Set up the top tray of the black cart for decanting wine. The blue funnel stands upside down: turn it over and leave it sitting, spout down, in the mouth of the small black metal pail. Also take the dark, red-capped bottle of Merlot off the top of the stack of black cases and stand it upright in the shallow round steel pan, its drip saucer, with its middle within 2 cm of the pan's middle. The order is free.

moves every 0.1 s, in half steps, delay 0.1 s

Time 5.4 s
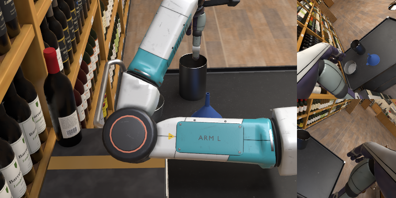C537 R600615504500600500503500600093t515490622i521603619m504605623r487605619l472601598e677584454 L522622468500600500497500400093t515510622i521397619m504395623r487394619l472399598e486624389

hold
L495502494501498499500
L488508487504492499500
L474518475510486496500
R500498497 L460530463513480493500
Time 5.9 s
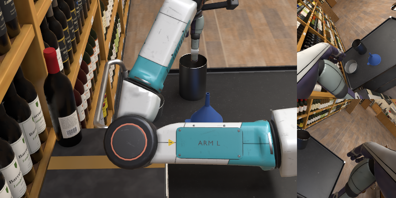C537 R600615504500600500503500600093t515490622i521603619m504605623r487605619l472601598e677584454 L520623466501600502501502400093t515510622i521397619m504395623r487394619l472398598e487628389

L451538456517474492500e526618481
L445540450519470491500e530602456
R501498499 L444540445517468492500e532590440
L444540448517468492500e537580434
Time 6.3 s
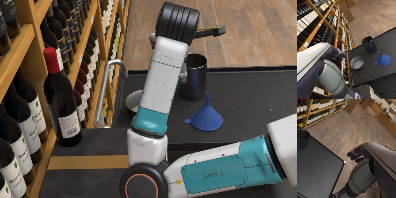C537 R600615504500600500503500600093t515490622i521603619m504605623r487605619l472601598e677584454 L510631457506598517521515404093t515510622i521397619m504395623r487394619l472398598e492653386

L444542448517470492500e541572424
L444542448517470492500e546562417
L446542447517468492500e554562426
L446540447517468492500e563568447
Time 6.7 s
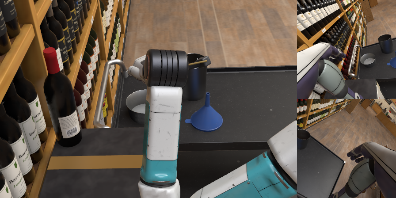C537 R600615504500600500503500600093t515490622i521603619m504605623r487605619l472601598e677584454 L496641445506594534547527416093t515510622i521397619m504395623r487394619l472398598e505673366

L445540450519470491500e569568463
L447540451519470491500
L450540454517470492500
L452536460519470494500
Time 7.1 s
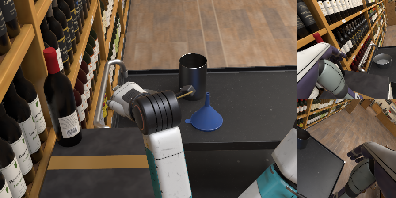C537 R600615504500600500503500600093t515490622i521603619m504605623r487605619l472601598e677584454 L484650435503587548567534434093t515510622i521397619m504395623r487394619l472398598e520687360

L456530467519470491500
L459526473519470491500
L460524477519470491500
L464520482519468491500
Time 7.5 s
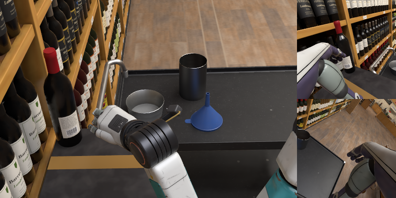C537 R600615504500600500503500600093t515490622i521603619m504605623r487605619l472601598e677584455 L475655430497580559580537453093t515510622i521397619m504395623r487394619l472398598e530694360

L468514486520468492500
L469510493520470492500
L472508502517470492500
L474504507517468492500
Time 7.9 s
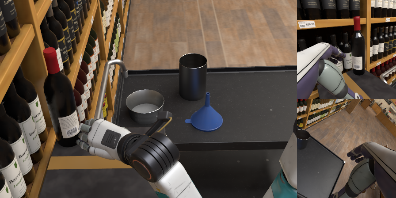C537 R601615504500600500503500600093t515490622i521603619m504605623r487605619l472601598e678584454 L468658428488571569591536479093t515510622i521397619m504395623r487394619l472398598e538699366

L480498510519468491500
R502498496 L482494513520470492500
R503498497 L482492522520470492500
L485494531519470491500
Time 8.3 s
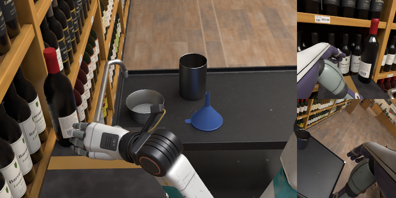C537 R600615503500600500503500600093t515490622i521603619m504605623r487605619l472601598e677584454 L462657431473561575595530509093t515510622i521397619m504395623r487394619l472398598e544703381

L487492531519470491500
L486490526519470491500
L483490523519470491500
L483492526519470491500
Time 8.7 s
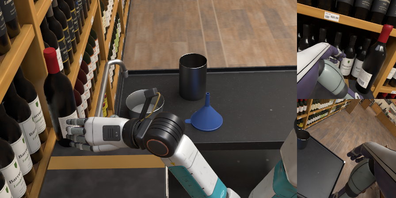C537 R601615504500600500503500600093t515490622i521603619m504605623r487605619l472601598e677584454 L459655437462553575592522532093t515510622i521397619m504395623r487394619l472398598e547703394

L485492528519470491500
L486492526520470492500
L485492525517470492500
L483492523517470492500
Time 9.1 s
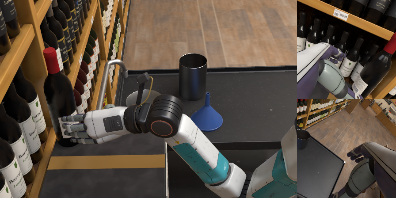C537 R601615504500600500503500600093t515490622i521603619m504605623r487605619l472601598e677584454 L455654443448545572584509554093t515510622i521397619m504395623r487394619l472398598e552699411

R500500500 L486494521516476494500
L492494515510484496500
R501498499 L497496506504492499500
L499498501
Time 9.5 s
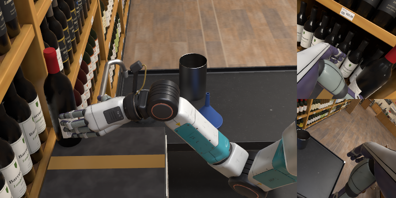C537 R600615504500600500503500600093t515490622i521603619m504605623r487605619l472601598e677584454 L452652447439541568574500567093t515510622i521397619m504395623r487394619l472398598e556694424

hold
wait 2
L494504505501500499500
L484510515
L470518530
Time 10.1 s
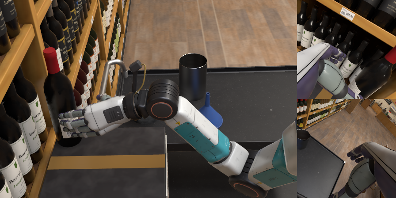C537 R601615504500600500503500600093t515490622i521603619m504605623r487605619l472601598e678584454 L451653448439541568574500567093t515510622i521397619m504395623r487394619l472398598e556693425

L459524544e483490508
L453528549499498499500e478488509
L451528550
L454526550
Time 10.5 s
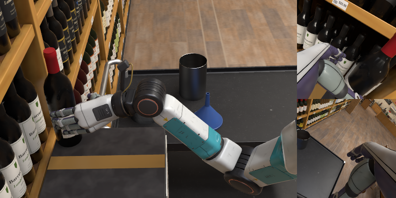C537 R601615504500600500503500600093t515490622i521603619m504605623r487605619l472601598e678584454 L443657456439541567574499568093t515510622i521397619m504395623r487394619l472398598e553691426

L458522546
L466520537
L473514527
L482510519
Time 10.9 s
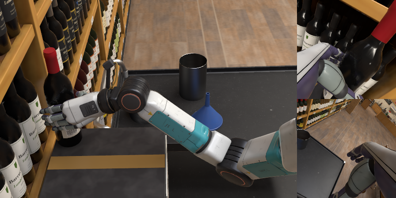C537 R601615504500600500503500600093t515490622i521603619m504605623r487605619l472601598e678584454 L433663467438542567573500568093t515510622i521397619m504395623r487394619l472398598e547687430

L490504512
hold
hold
L501500499
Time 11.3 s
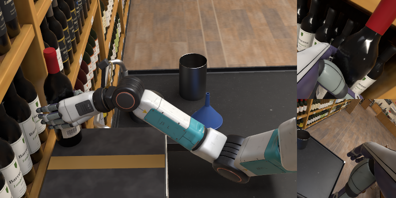C537 R601615504500600500503500600093t515490622i521603619m504605623r487605619l472601598e678584454 L431664469438542567573500568093t515510622i521397619m504395623r487394619l472398598e546686431

hold
Lt500498500i500501501m500502500r500502500l500501501
Lt500495500i500504501m500505500r500505500l500503502
Lr500505500
Lt500495500i500503501m500505500r500505500l500503502
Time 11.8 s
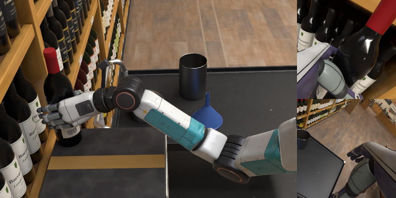C537 R601615504500600500503500600093t515490622i521603619m504605623r487605619l472601598e678584454 L431665469438542567573499568093t515507622i521399620m504398623r488398620l472400599e547686431

Lt500495500m500505500r500505500l500503502
Lt500495500m500505500r500505500l500504502
Lt500495500i500502501m500505500r500504500l500504502
Lt500495500i500499500m500505500r500504500l501504502
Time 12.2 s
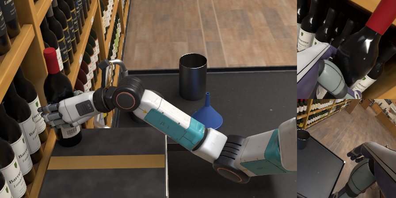C537 R601615504500600500503500600093t515490622i521603619m504605623r487605619l472601598e678584454 L431665469438542567573499568084t515501622i521400620m504404623r488404620l472405602e547686431

Lt500496500m500505500r500504500l501504502
Lt500496500m500505500r500504500l500504502
Lt500497500m500505500r500504500l500504502
Lt500497500m500505500r500504500l500504501
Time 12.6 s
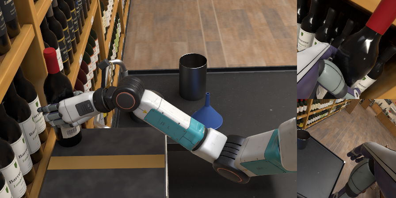C537 R601615504500600500503500600093t515490622i521603619m504605623r487605619l472601598e678584454 L431665469438542567573499568076t515496622i521400620m504410623r488409620l472410604e547686431

Lt500497500m500505500r500504500l500504501
Lm500505500r500504500l500503501
Lt500502500m500505500r500505500l500499500
Lt500501500m499500500r500499500
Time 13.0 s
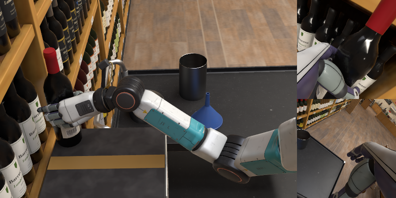C537 R600615504500600500503500600093t515490622i521603619m504605623r487605619l472601598e678584454 L431665469438542567573500568073t515495622i521400620m504416623r488413620l472413605e547686431

Lt501482498i500510502m500504499r500502500l500498499
Lt502463493i499520503m500510498r500504500
Lt504451486i499526503m501515497r500507500
Lt503455487i499519502m500517497r500509500
Lt503451483i500521501m500522496r500510500l500502501
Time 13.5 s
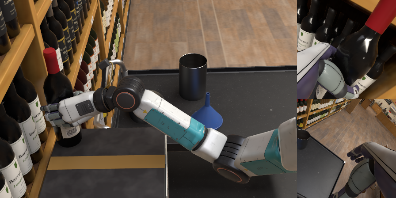C537 R601615504500600500503500600093t515490622i521603619m504605623r487605619l472601598e678584454 L431665469438542567573500568062t516490622i521410622m504416623r487412619l472412605e547686431

Lt503450482m500520496l500505501
Li500520501
L501498501500500500500i500518501
Lt503449481l500497499
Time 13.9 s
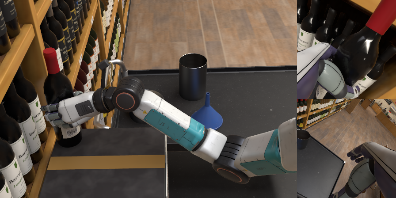C537 R600615504500600500503500600093t515490622i521603619m504605623r487605619l472601598e678584454 L431665469438541567573499568062t516491623i520411623m504418623r487414620l472416605e547686431

hold
Lm501518496l500496499
Ll500496499
L500498500
L503490500
L508480500
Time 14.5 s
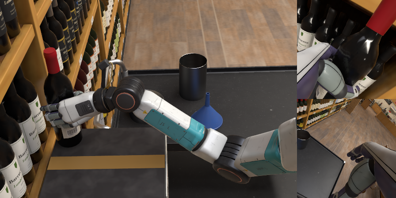C537 R601615504500600500503500600093t515490622i521603619m504605623r487605619l472601598e678584454 L431665469439541567574499568063t516491623i520409622m504418623r487414620l472410604e547686431

L520458506499502501500
L531436513500504503500
L545438534501510501500e508488517
L557462562500516500500
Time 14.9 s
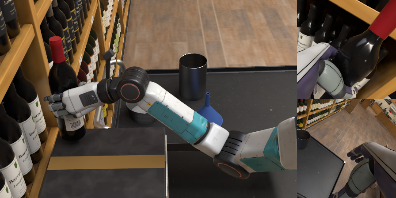C537 R600615504500600500503500600093t515490622i521603619m504605623r487605619l472601598e678584454 L435657472440541569575500566063t511491623i520409622m504418623r487413620l472410604e548685433

L560484580500520500500t510449481m500519496r501509500l500501500e518502508
L559490585500522500500e505508493
L559492582500520500500e488512481
L559492579500520500500l500497499e491504490
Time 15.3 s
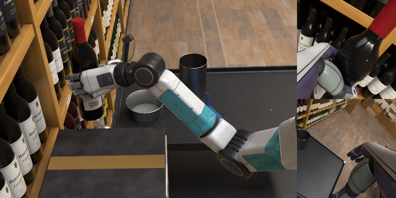C537 R600615504500600500503500600093t515490622i521603619m504605623r487605619l472601598e677584454 L448655491451541577584500554063t512491623i520409622m504418623r487413620l472411604e551685434

L558492580499522499500e505496506
L559492582499522499500e513488518
L559490582500520500500e497492508
L559490582500520500500e490492507
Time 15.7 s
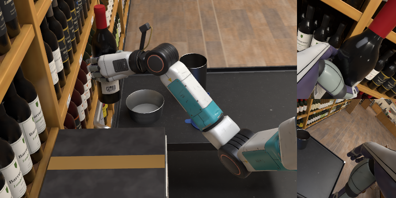C537 R600615504500600500503500600093t515490622i521603619m504605623r487605619l472601598e678584454 L461655510463541583592500540063t512491623i520409622m504418623r487413620l472408603e551685434

R502498496 L556492579500520500500t510449480i501520501m500518496e499488514
L556496579500522500500
L558506577499522499500
L554516573499518499500
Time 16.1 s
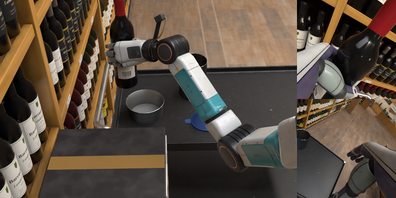C537 R600615504500600500503500600093t515490622i521603619m504605623r487605619l472601598e678584454 L474656528477541588597500526062t514491623i520410622m503418623r487414620l472407603e551683437

L547532563501516499500e492498500
L539548551501514499500e484506488
L524566532499510499500e495510486
L518572519500506500500e506514486
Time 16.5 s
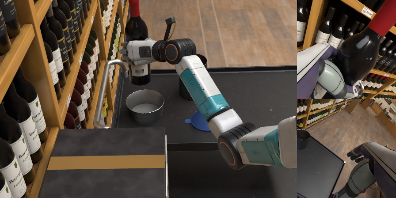C537 R600615504500600500503500600093t515490622i521603619m504605623r487605619l472601598e678584454 L484666543487541590599499514062t515491623i520410622m503418623r487414620l472407603e551682438

L510574507
L504570499
L500552494
L500530494
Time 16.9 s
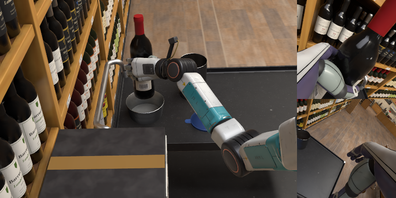C537 R600615504500600500503500600093t515490622i521603619m504605623r487605619l472601598e678584454 L485683545489541591599499513062t515491623i520410622m503418623r487414620l472407603e553685435

L502510496
Li501518501r500508500
L502492496497502500500
hold
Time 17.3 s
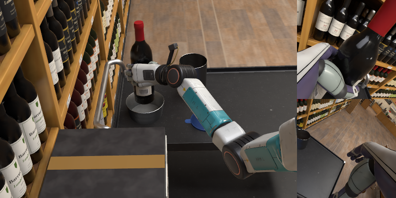C537 R600615504500600500503500600093t515490622i521603619m504605623r487605619l472601598e678584454 L485687545489541591599499513062t515491623i520410622m503418623r487414620l472407603e554686434

hold
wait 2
L502490496
L503488494
L503488494
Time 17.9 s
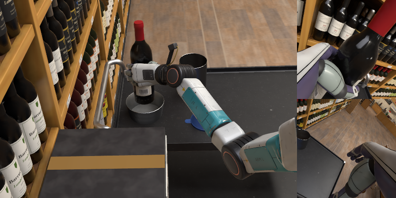C537 R600615504500600500503500600093t515490622i521603619m504605623r487605619l472601598e678584454 L485687545489541591599500512062t515491623i520410622m503418623r487414620l472407603e553686434

hold
hold
L500498497501498501500e494502497
L500508497504498502500e489504491
L500526497e488506487
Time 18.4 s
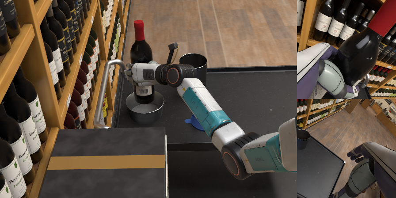C537 R600615504500600500503500600093t515490622i521603619m504605623r487605619l472601598e678584454 L485687545488540591599500513062t515491623i520410622m503418623r487414620l472407603e552687432

L499538496e493506490
L502548496500500500500t506449480i501517501e502506493
L503546497e504504496
L503536497e504502499
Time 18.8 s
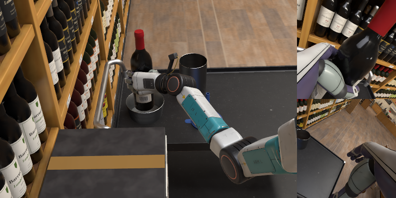C537 R600615504500600500503500600093t515490622i521603619m504605623r487605619l472601598e678584454 L485696545488539591599500513062t515491623i520410622m503418623r487414620l472407603e552688431

L502522496e503500500
L502510496e501500501
L502506496
L500502497
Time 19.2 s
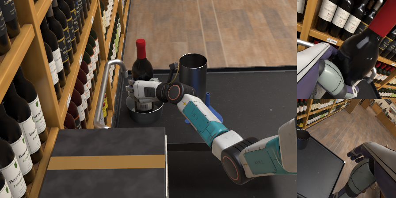C537 R600615504500600500503500600093t515490622i521603619m504605623r487605619l472601598e678584454 L485704545488538592599500513062t514490623i520410622m503418623r487413620l472407603e553688431

L500502497
hold
hold
hold
L500494497
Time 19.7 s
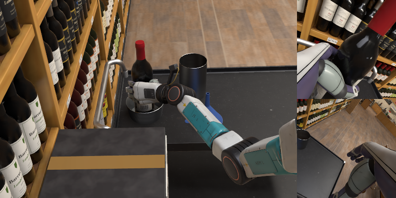C537 R600615504500600500503500600093t515490622i521603619m504605623r487605619l472601598e678584454 L485704544488538592599500513062t515490623i520410622m503418623r487414620l472407603e553688431

hold
hold
L501494499
L502494496
hold
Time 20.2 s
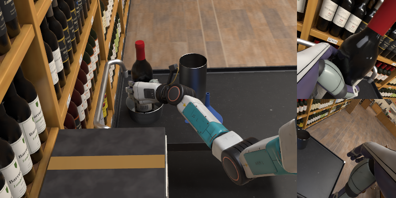C537 R600615504500600500503500600093t515490622i521603619m504605623r487605619l472601598e678584454 L485704544488538592599500513062t515490623i520410622m503418623r487414620l472407603e553688431

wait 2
Lt505451482i501516501m501517497
L500496500500500500500t502475495i501507501m500508499r500504500
Lt500501500i500499500m499500500r500499500
Lm500499500l500499500
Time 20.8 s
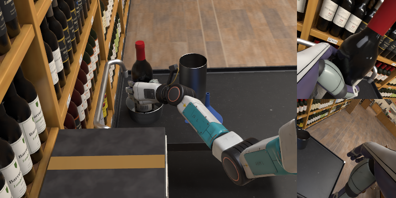C537 R600615504500600500503500600093t515490622i521603619m504605623r487605619l472601598e678584454 L485704544488538592599500513062t515490623i520410622m503417623r487414620l472407603e553688431

L501498499r500499500
Lt501499500i500501500m500499500r500499500l500499499
Lt501499500i501500500m500498500r500498500l500498499
Lt501503500i500496500m500494500r500494500l500496498
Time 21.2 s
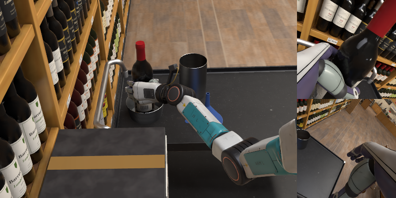C537 R600615504500600500503500600093t515490622i521603619m504605623r487605619l472601598e678584454 L485704544488538592599500513068t514494623i520407622m503416623r487412620l472406603e553688431

Lt501506500i501494499m501491500r500491500l500494497
Lt501510499i501492498m501489500r501492500l500494497
Lt500510499i502490497m501488500r501490500
Lt500509499i502490496m500488499r501491500
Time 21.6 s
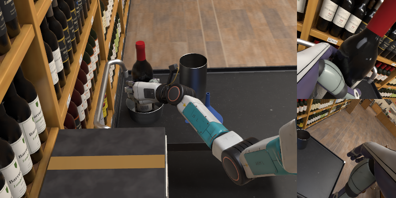C537 R600615504500600500503500600093t515490622i521603619m504605623r487605619l472601598e678584454 L485704544488538592599500513080t515500623i520401621m504408623r487404620l472401600e553688431

Lt500507500i501496499m500491500l500499499
Li500501500r500496499
Li499503501m500498500
L502496493i499502501
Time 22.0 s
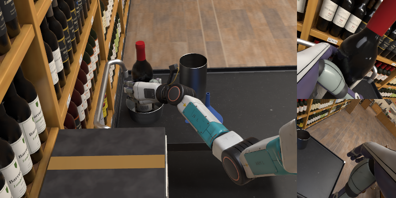C537 R601615504500600500503500600093t515490622i521603619m504605623r487605619l472601598e678584454 L485704544488538592599500513093t515510622i522394618m504395623r488395620l472399599e553688431

L504492480e497516479
L505482458e485530451
L507468434e483540429
L512460421e490540422
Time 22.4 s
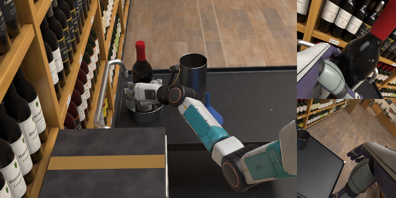C537 R601615504500600500503500600093t515490622i521603619m504605623r487605619l472601598e677584454 L486701538488538592599500513093t515510622i521396619m504395623r488394619l472399598e551694421

L513456417e495534426
L510462431e495524439
L506476454e496514460
L501486475
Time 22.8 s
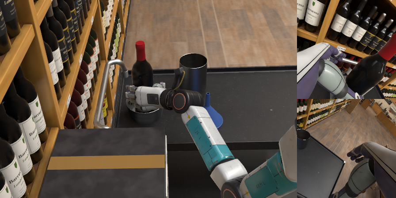C537 R601615504500600500503500600093t515490622i521603619m504605623r487605619l472601598e677584454 L488693522488538592599500513093t515510622i521396619m504395623r488394619l472399598e550700408

hold
hold
hold
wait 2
L499502499
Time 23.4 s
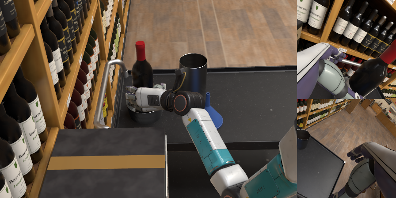C537 R601615504500600500503500600093t515490622i521603619m504605623r487605619l472601598e678584454 L488692520488538592599500513093t515510622i521396619m504395623r488394619l472399598e550700407

hold
hold
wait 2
Li501500500r500509502l500502501
Li502500500m501500500r500532502l501517506
